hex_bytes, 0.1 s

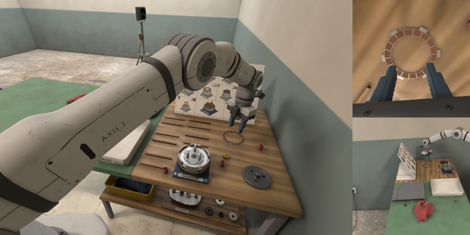R 276 446 583, 0 100 0, 48 0 -88, 43. Base. Camera 1333, 2 57 82, 100 -3 0

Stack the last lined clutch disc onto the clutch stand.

8068008618008008009B5800800800
